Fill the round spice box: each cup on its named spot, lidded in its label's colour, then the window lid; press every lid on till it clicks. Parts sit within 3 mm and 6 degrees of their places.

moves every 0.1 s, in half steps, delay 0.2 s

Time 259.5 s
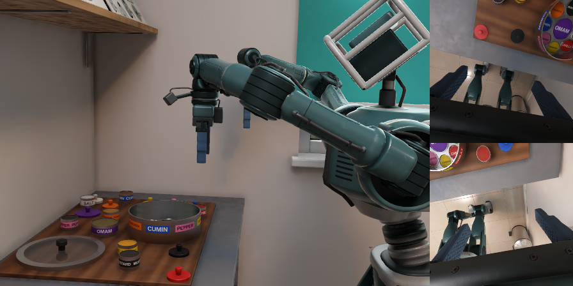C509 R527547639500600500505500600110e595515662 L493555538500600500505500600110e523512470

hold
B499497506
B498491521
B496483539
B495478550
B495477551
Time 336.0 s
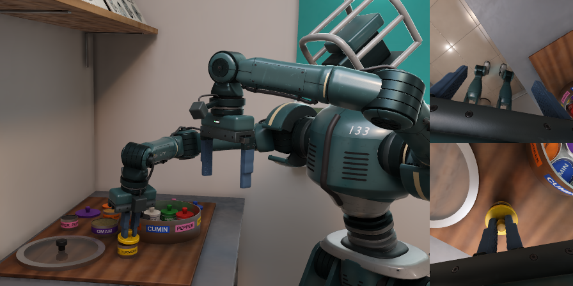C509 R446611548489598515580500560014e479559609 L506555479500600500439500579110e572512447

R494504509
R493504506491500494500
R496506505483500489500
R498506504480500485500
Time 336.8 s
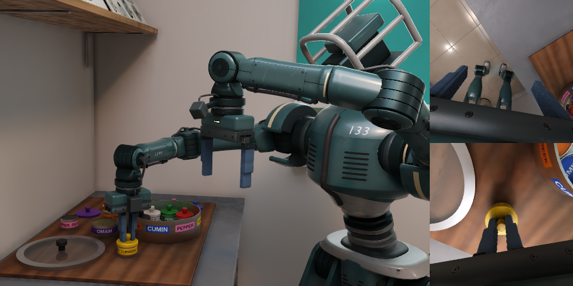C509 R445613549500600499580501560014e481560615 L506555479500600500439500579110e572512447

R499534502
hold
hold
hold
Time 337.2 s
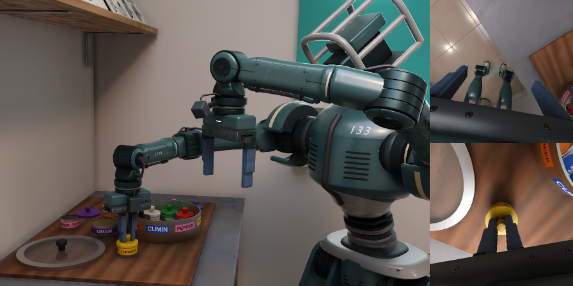C509 R445613549500600499580501560014e481560615 L507555479500600500439500579110e572512447

R499516502
R499496502
R500468500
R502436501
R505414504
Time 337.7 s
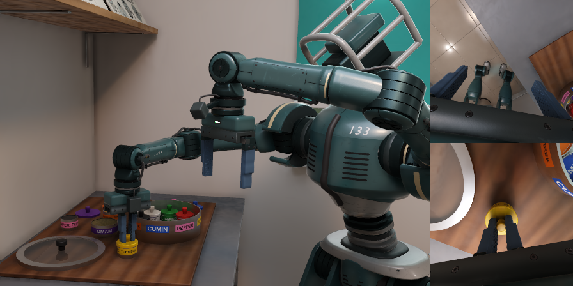C509 R445613549500600500580500560014e480560615 L506556479500600500439500579110e572513447

R510410513
R527428535
R547456558503502499500
R559480572
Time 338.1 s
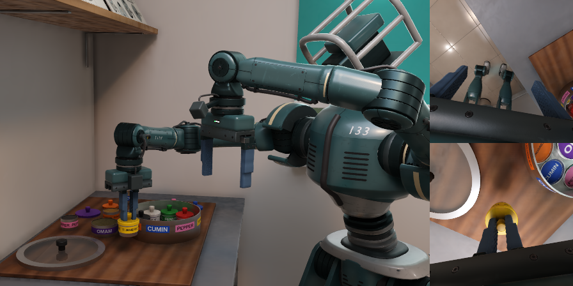C509 R447595551500600499580501560014e481554618 L506555479500600500439500579110e572512447

R564496576501502498500
R566502577
R567502579
R567502579
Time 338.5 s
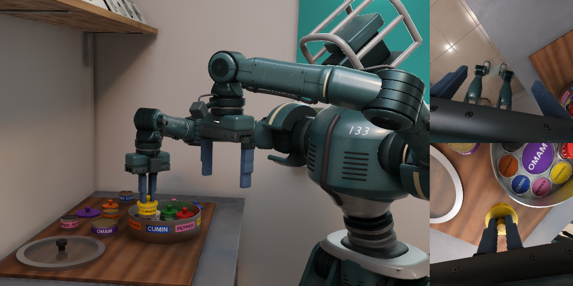C509 R460591567500600500581500559014e491550636 L506555479500600500439500579110e572512447

R566500577500502500500
R562500575
R557500571e589472558
R545500553e572480540
